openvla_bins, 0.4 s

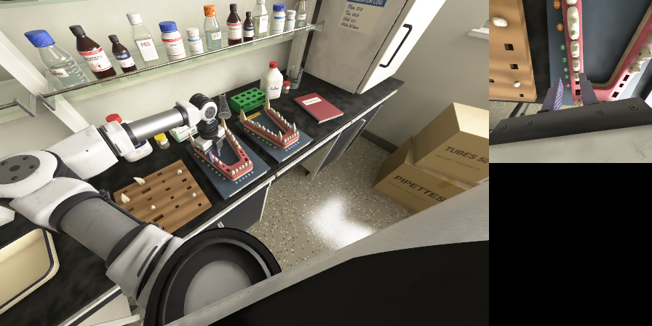R -122 -27 656, 0 61 79, 58 -65 50, 30. Base. Camera 611, 0 -61 -79

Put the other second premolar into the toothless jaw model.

82 133 124 128 72 54 69 128 128 128
